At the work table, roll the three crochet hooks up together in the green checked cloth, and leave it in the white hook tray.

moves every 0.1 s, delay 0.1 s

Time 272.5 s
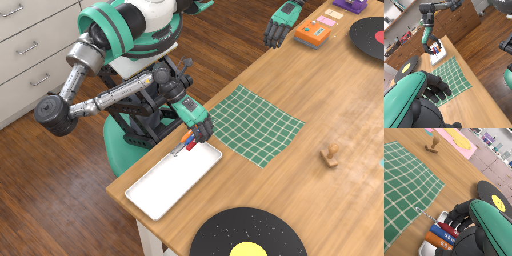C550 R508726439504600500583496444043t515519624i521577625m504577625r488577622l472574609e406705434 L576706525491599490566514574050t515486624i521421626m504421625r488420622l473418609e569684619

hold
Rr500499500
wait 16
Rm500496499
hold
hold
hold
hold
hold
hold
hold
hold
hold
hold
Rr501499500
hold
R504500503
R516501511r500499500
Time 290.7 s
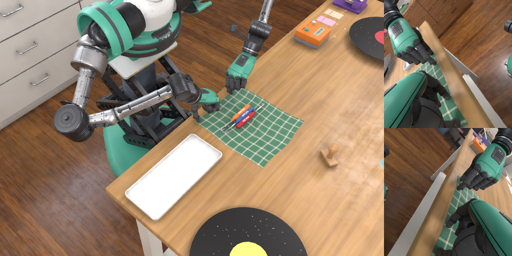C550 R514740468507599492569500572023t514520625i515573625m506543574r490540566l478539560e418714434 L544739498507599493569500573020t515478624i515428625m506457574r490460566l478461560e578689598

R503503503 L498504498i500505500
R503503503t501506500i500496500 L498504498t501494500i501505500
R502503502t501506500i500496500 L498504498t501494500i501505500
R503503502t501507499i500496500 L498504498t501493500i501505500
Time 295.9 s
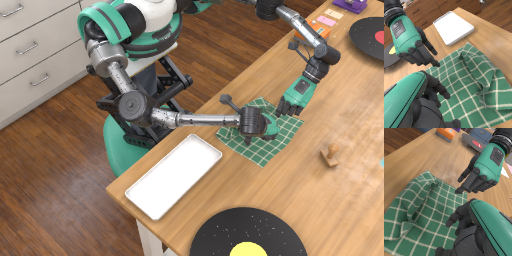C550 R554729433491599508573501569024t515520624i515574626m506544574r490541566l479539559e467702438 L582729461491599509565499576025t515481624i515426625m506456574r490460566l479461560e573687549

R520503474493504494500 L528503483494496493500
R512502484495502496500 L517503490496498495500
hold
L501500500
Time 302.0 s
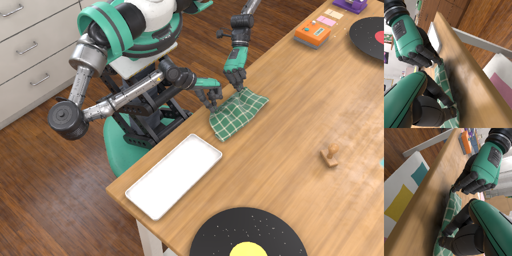C550 R522734470537585464575495566000t514538626i517551626m506545565r490542557l479541552e414710433 L546734493537586465562505578000t514461626i516447626m506455565r490457557l478459552e576687605

Rt501497499i499509501m500498508r500499504l501498506 L499502501t501504499i500495500m500502508r500501503l500501503
Rt501496499i498515502m500499508r500498507l500499504 Lt501507499i499492499m500501508r500502507l500501506
Rt501496499i498517501m500500506l500500503 Lt500508499i499491499m500500506
Ri498511500l500500502 Lt500505500i499495500m500500502r500501505l501501504
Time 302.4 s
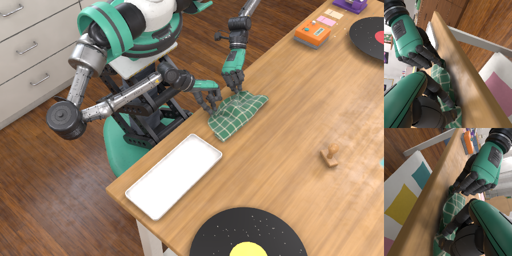C550 R521736470538585463575495566001t515534625i516557627m506543572r490540563l479539557e413711434 L546736494538585465562505578000t515465625i516442625m506457573r490460563l478461557e576688606

Ri500501498r500500502 Lm500500501l501500502
hold
Rl500500501 Lt500499500
hold
R499492500502501501500t500495500i500505500 L500493501501499503500t500505500i500495500e500493500
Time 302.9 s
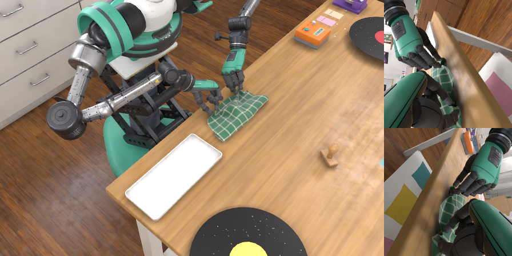C550 R522736470538585464575495566006t515532624i515562626m506543574r490540566l479539559e413711434 L546736494538585465562504578006t515468624i515438626m506457574r490460566l479461560e576688606

R498479499506504504500t500489500i500511500 L501479502504496507500t500511500i500489500
R498472497510507506500t500495500i500505500 L503472502505493510500t500505500i500496500
R499474495512511505500t500493500i500506500 L505475501504489511500t500506500i499494500
R500485492511514503500t500491500i500509500 L507485499503486511500t500509500i499491500
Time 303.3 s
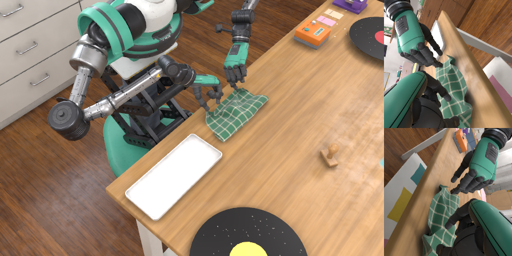C550 R521728470531590469579493560017t515524624i515569626m506543575r490540566l479539559e415709432 L546728495532590471556507582016t515475625i515431626m506457574r490460566l479461560e576684606

R502493490510517502500t500485500i500515500 L509493497502483511500t500514500i500485500
R503499489510518501500t500485500i500515500e501498500 L510498496501482510500t500516500i500484500
R504500489510518501500t500489500 L510501496500482509500
R504500489509518501500 L510501496500482509500
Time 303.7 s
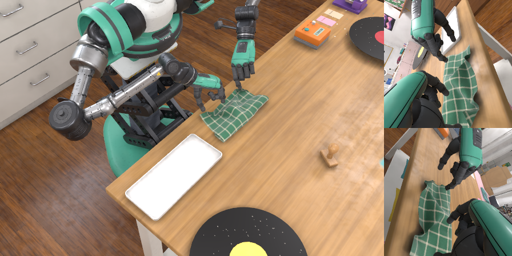C550 R521726466522595477591488539040t515509624i515585626m506543574r490540566l479539559e416709432 L549726494524595479534512593039t515490625i515415626m506457574r490460566l479461560e576683605

R503500489509518501500 L510500496500482509500
R503500489509518501500 L511500496500482509500
R503500489509518500500 L510500496500482509500
R503500488509518500500 L510500497501482509500
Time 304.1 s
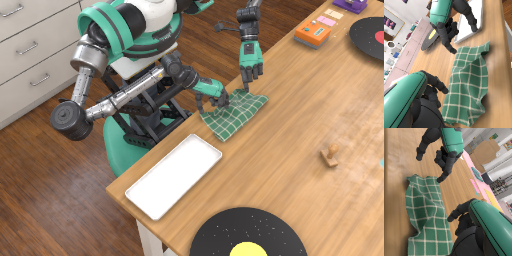C550 R522726462516598485598486513045t515505624i515587626m506543574r490540566l479539559e417709432 L553726493515598484509514599044t515494625i515412626m506457574r490460566l479461560e576684604

R503501488509518501500 L510500497501482509500
R503501488509518501500 L511500497500482509500e501497495
R503500489509518501500 L511500496500482509500
R503500489509518501500 L511500497500482509500
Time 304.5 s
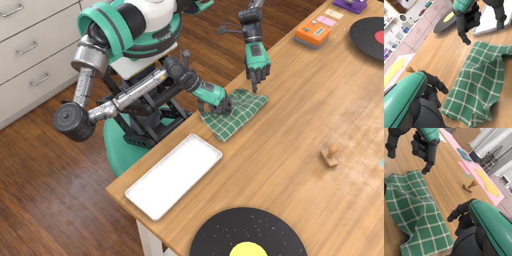C550 R523726458513599493599486490045t515505624i516587626m506543574r490540566l479539559e419711432 L556727491507599488485513598044t515494625i515412626m506457574r490460566l479461560e577684602

R503500489509518501500 L510500497500482509500
R503501489509518500500 L510501497501482509500
R502501489509518500500 L510501496501482509500
R502500488509518501500 L510501497501482509500
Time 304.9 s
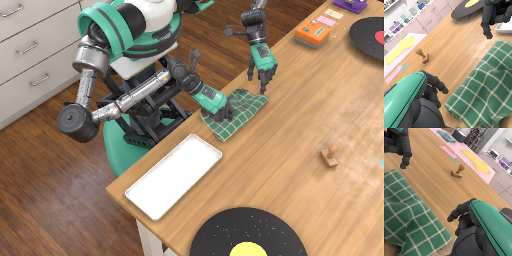C550 R525727453512599504592491461045t515505624i516587626m506543574r490540566l479539559e421712432 L561727490496599489457508590044t515494625i515412626m506457574r490460566l479461560e578684600

R502500488509518501500 L510500497500482509500
R503500489509517501500 L510500497500482508500
R502501491508516501500e506500499 L509500497500484508500
R502500493506512501500 L507500498500488506500
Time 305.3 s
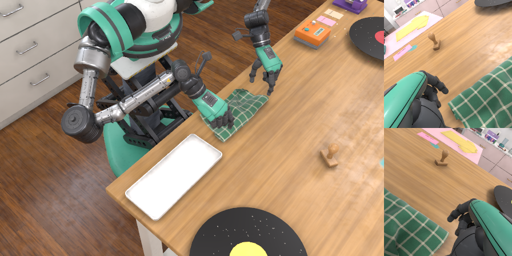C550 R526727449513598514579498439045t515505624i516587626m506543574r490540566l479539559e424714432 L565727489486598487435502576045t515494625i515412626m506457574r490460566l479461560e578684597

R500500496503506500500
hold
hold
hold
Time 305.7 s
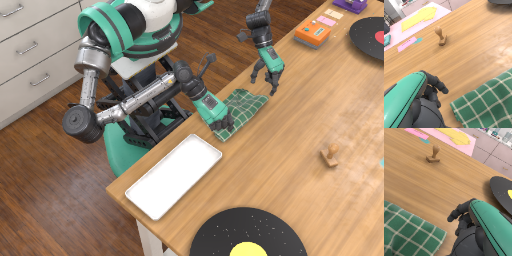C550 R526727448514598517574501433045t515505624i516587626m506543574r490540566l479539559e425713432 L566727488483597485430499571045t515494625i515412626m506457574r490460566l479461560e579685596

R504511502500499500500 L498511498500499500500e500500495
R507520503500498500500 L496521495
R506524502 L496524495500499500500
R503521501 L498521498
